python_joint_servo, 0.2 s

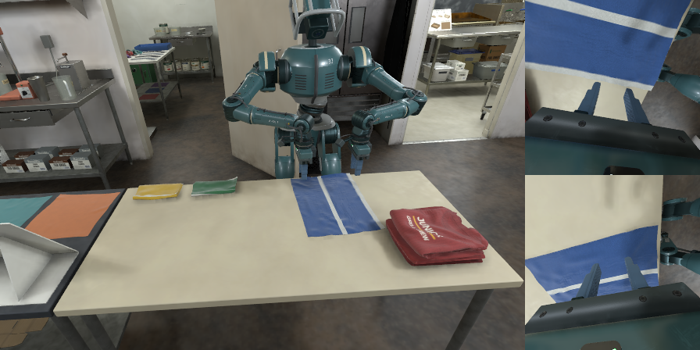R joints 75 28 -86 91 77 -87 -29, 477 -98 900, 0 0 -100, -100 -3 0, 44. L joints 70 30 -79 94 74 -92 -27, 468 114 901, -1 0 -100, -100 -3 1, 43. Torso joints 422. Base. Camera 1465 -256 1524, -85 0 -53, 3 100 -5
right.servo_j([1.312, 0.487, -1.497, 1.591, 1.345, -1.525, -0.504])
right.gripper.move(0.044)
left.servo_j([1.223, 0.531, -1.380, 1.642, 1.286, -1.609, -0.465])
left.gripper.move(0.043)
torso.move(0.422)
base.move(0.000, 0.000, 0.000)

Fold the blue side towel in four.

right.servo_j([1.340, 0.423, -1.512, 1.437, 1.363, -1.499, -0.605])
right.gripper.move(0.048)
left.servo_j([1.242, 0.475, -1.375, 1.497, 1.281, -1.594, -0.539])
left.gripper.move(0.048)
